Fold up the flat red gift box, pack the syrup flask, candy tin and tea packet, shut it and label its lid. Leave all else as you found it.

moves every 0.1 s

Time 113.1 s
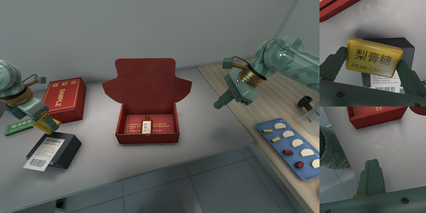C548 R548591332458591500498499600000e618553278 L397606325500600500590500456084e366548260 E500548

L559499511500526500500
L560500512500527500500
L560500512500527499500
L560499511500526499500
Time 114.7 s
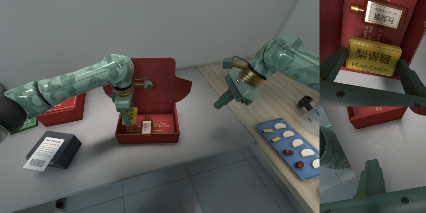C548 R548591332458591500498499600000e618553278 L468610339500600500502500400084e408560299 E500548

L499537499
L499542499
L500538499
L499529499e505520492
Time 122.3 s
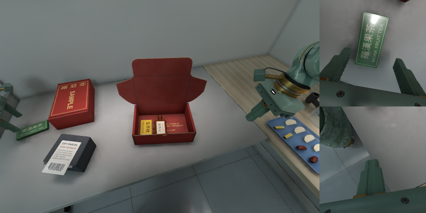C548 R571590318474597500500500600000e629546261 L352616335512599507549500413074e369555263 E500548

L500500500
hold
L500500500
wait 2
L504520504500499500500
L507539508500498500500
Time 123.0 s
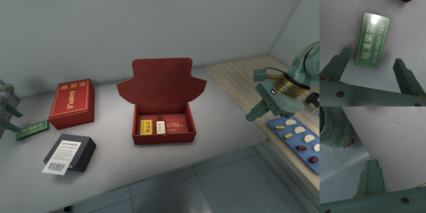C548 R571590318474597500500500600000e629546261 L352619336512599507549500413074e369556264 E500548

L506542507
L503532502
L501517499
L500505499
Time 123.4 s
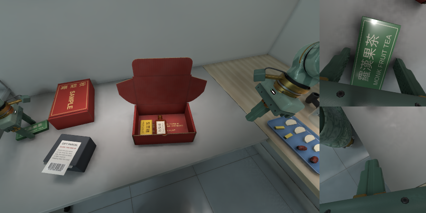C548 R571590318474597500500500600000e629546261 L354634337512599507550500414074e374563268 E500548

hold
hold
hold
L500499500500500500497
hold
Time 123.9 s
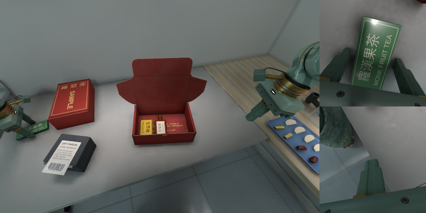C548 R571590318474597500500500600000e629546261 L354634337512599507550500414072e374563268 E500548

L500500500500500500497
hold
L500499499500500500497
hold
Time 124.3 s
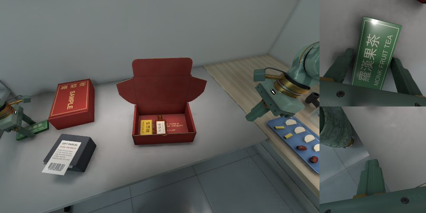C548 R571590318474597500500500600000e629546261 L354634337512599507550500414065e374563268 E500548

L500500499500500500497
L500500500
L500500500500500500497
hold
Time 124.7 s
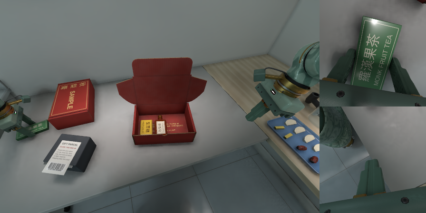C548 R571590318474597500500500600000e629546261 L354634337512599507550500414059e374563268 E500548

L500499500500500500497
hold
L500499500500500500497
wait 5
L500499499
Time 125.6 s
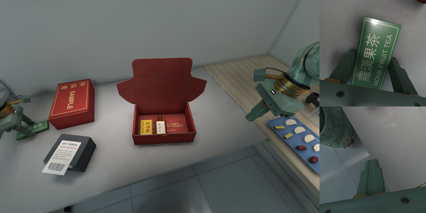C548 R571590318474597500500500600000e629546261 L353634337512599507550500414055e374563269 E500548

hold
hold
hold
L500473499
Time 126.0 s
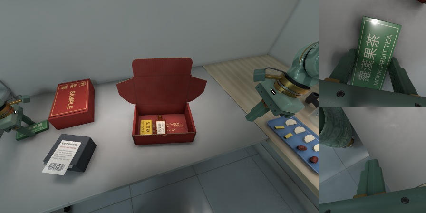C548 R571590318474597500500500600000e629546261 L354633337512599506550499414055e374563268 E500548

L501446500e485474487
L504435500501499500500
L512441499500498500500
L532461499500494500500
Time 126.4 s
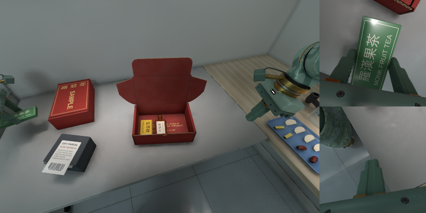C548 R571590318474597500500500600000e629546261 L358608337511599508553501415055e368552263 E500548

L552482498500490500500
L562495497500488500500
L564499497500488499500
L565500497500488499500
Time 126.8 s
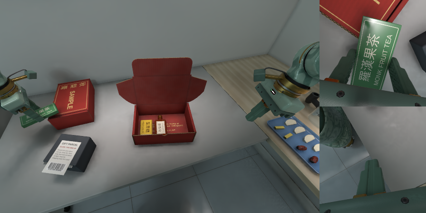C548 R571590318474597500500500600000e629546261 L384606336509599510567501425055e366551259 E500548

L566500497499488499500
L565499498500488499500
L565499497500488499500
L565499497500488500500
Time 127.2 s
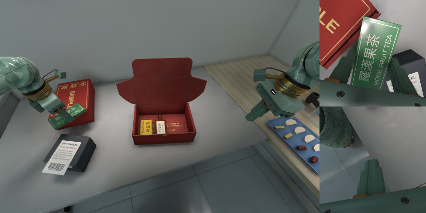C548 R571590318474597500500500600000e629546261 L411606334508599511579501439055e369553265 E500548

L564499497500488500500
L564500497500488499500
L565499498500488499500
L564499500500488499500
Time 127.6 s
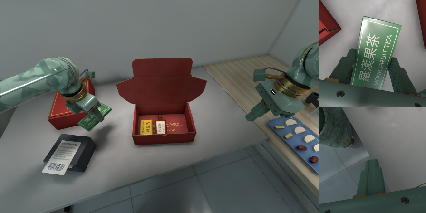C548 R571590318474597500500500600000e629546261 L439606334506599512589500454055e379556279 E500548

L563499502500488500500
L564499504500488500500
L563499506500488499500
L563500506501488499500
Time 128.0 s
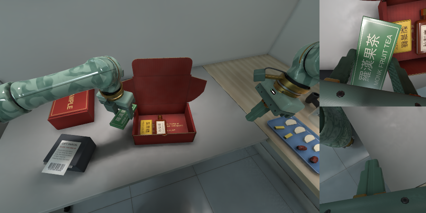C548 R571590318474597500500500600000e629546261 L466606336504599513596500470055e397556294 E500548

L563499506501488500500
L563499505500488500500
L563499505500487499500
L563499506501487499500
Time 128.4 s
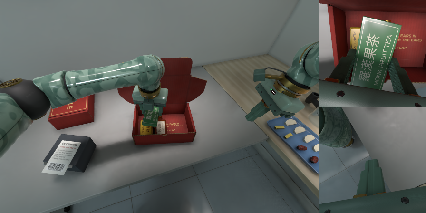C548 R571590318474597500500500600000e629546261 L490606338501599513599501486055e422554305 E500548

L561501506501488499500
L558508505500489499500
L549514504500489499500
L528510502501493499500
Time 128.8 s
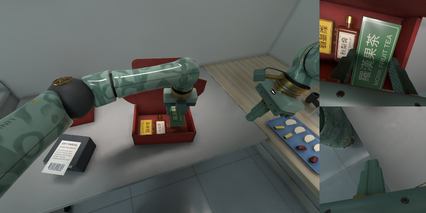C548 R570590318474597500500500600000e629546261 L516610340498599513600501505055e449553306 E500548

L509504500
hold
hold
hold
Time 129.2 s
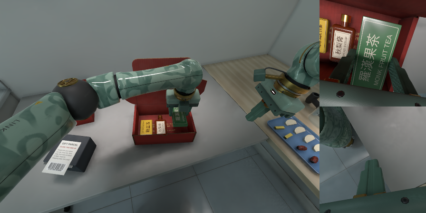C548 R571590318474597500500500600000e629546261 L517610340499599514600500506055e451554305 E500548

hold
L499520501
L499539501
L500544500
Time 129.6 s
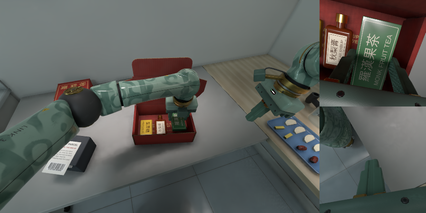C548 R571590318474597500500500600000e629546261 L517621341499599514600500506055e452559304 E500548

L500537500
L499529500
L499522499
L500511499
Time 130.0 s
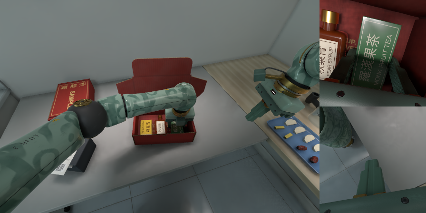C548 R571590318474597500500500600000e629546261 L517633341499599514600500506055e454566301 E500548

L500503500500499500509
hold
hold
hold
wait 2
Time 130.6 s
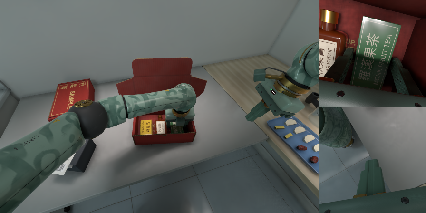C548 R571590318474597500500500600000e629546261 L517633341499599514600500507064e454566301 E500548

L500473500500500500497
L499446500500501500500
L491438499501506499500
L482444498502512498500
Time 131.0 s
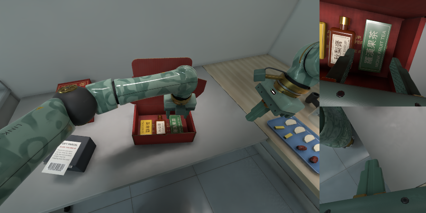C548 R571590318474597500500500600000e629546261 L515612341501599516600499500061e449558305 E500548

L469458498503522496500
R497497502500500501500 L459471497505530495495
R483485513500499505500 L454479496506533495500
R468471526500499509500 L454480496506534495494
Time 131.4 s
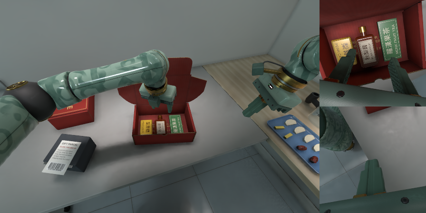C548 R568588320471596500500500600000e628546264 L500601340514597520593494464056e425556305 E500548

R460465532500498511500 L455481496505534495500e444510482
R459464533500498511500 L456481496505534495495
R460464532500499511500 L457482496506534495500
R460464532500499512500 L456481495506534494495
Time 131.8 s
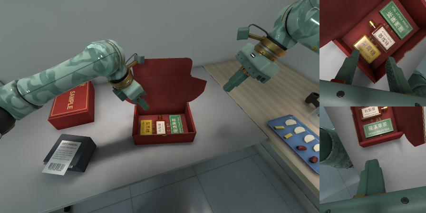C548 R549571336454589498497501600000e617544280 L479592338533593516558494419040e403559297 E500548

R460464533500498512500 L455481495506534494500
R460465532500498511500 L455481497506533494494
R457470530500499510500 L456479506506530493500
R453476529501500509500 L459476518505525492496
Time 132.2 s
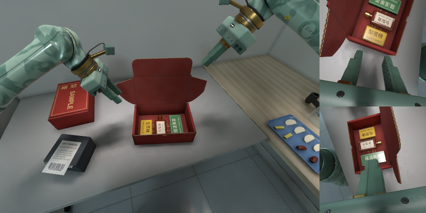C548 R533558348442582496494501600000e602540295 L463584338546589507519498402034e388559287 E500548

R447486526501500506500 L469478535502515491500
R443494523500500504500 L482482548500505490500
R442499521500501503500 L498498540500501493500
R446501519501501502500 L509512524500499496500
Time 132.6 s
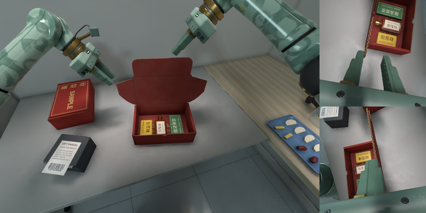C548 R506554359437577495494501600000e581537304 L455579355558581501505498400030e393556291 E500548

R466500511 L509512510
R487500503
L502500500
hold
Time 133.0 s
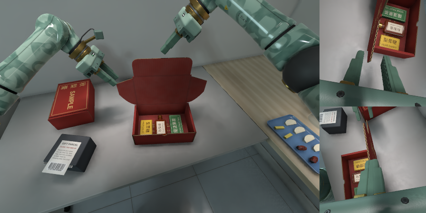C548 R500554362436577496494500600000e572537307 L456581357559581502506498400030e396558293 E500548

hold
hold
R500499500500500500510 L505505500
R501499500500500501507 L511511500501500500496
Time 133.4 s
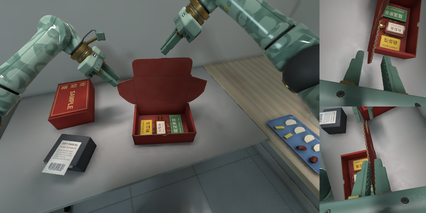C548 R500554362436577496494500600010e572537307 L458583358559581502507498400030e397559293 E500548

L513515501e508513501
L511514501500499500500
L507508501
R500500498 L502502500500500500474
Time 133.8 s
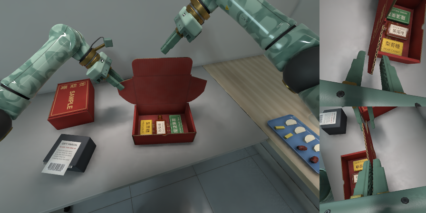C548 R500554362436576496494500600004e572537306 L462587358559581503507498400012e400562294 E500548

R501505496 L500499499
R501510494
R501511489
R501509483
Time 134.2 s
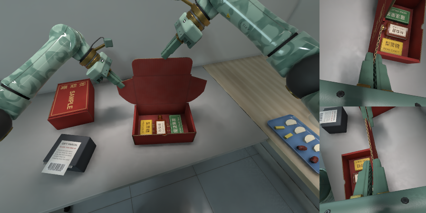C548 R501557358435576496494500600004e576540306 L462587358559581502507498400002e400562294 E500548

R502509479502501499500
R501512476503502500500
R501515474504501500500
R502523475504501500500
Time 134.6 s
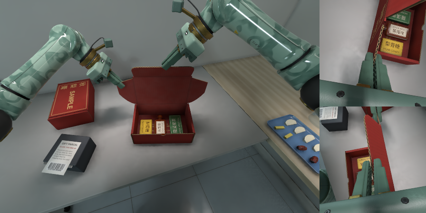C548 R501562348435576502497494600007e586546302 L462587358559581503506499400002e399563294 E500548

R502532480503501499500 L500499500499499500500
R502539488503501499500e513521490
R501542496503501499500
R500537501502501499500
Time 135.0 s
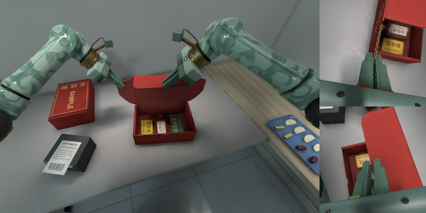C548 R501577343435576507498489599005e592555298 L462587359559581503508498400002e400563294 E500548

R500522502502501499500
R500505500
R500485497498500499500
R501469496496499500500
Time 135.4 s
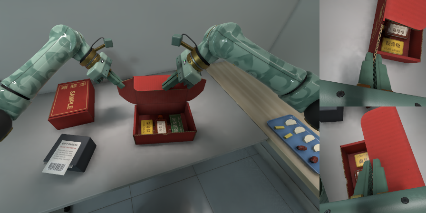C548 R502578343436576507499489599004e592556297 L462587358559581503507499400002e400563294 E500548

R505460502496498500500 L500499499
R512458508496498500500
R529466510497499499500
R547479510497499499500
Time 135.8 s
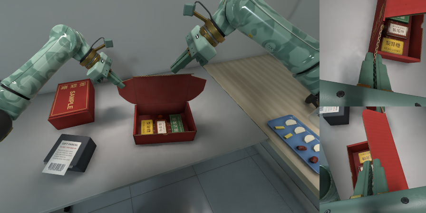C548 R511561346436577501496495600004e593546299 L462587358559581503507499400002e400563294 E500548

R557493509497499499500
R559504510497499498509
R556513513497499497500
R553519517498499497514
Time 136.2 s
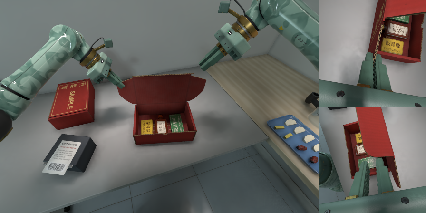C548 R535564352438579497495500600022e602544294 L462587358559581503507499400002e400563294 E500548

R544529524498499497500
R532536528498500497508
R510537520499501497500
R494533509
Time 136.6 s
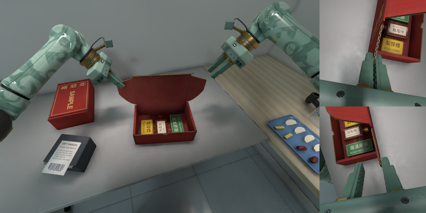C548 R545578361441580495495502600030e598548296 L462587358559581503507499400002e400563293 E500548

R492520502
R497506500
hold
hold
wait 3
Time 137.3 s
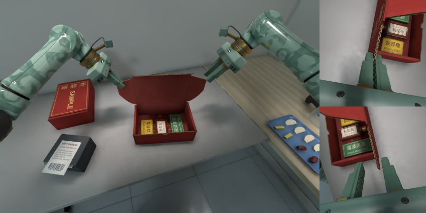C548 R544581362441581496495502600030e597550296 L462587358559581503507499400002e400563294 E500548

R499499499
hold
R500499499
hold
R500500499
R496506500500499500500
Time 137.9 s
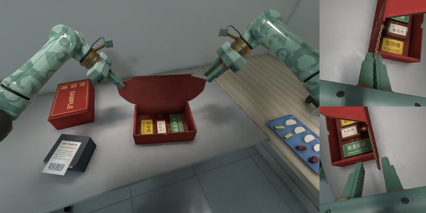C548 R544581362441581496495502600030e597550296 L462587358559581503507499400002e400563294 E500548

R491512501500498500496
R489515502500497500500
R490514502
R494508501500499500500
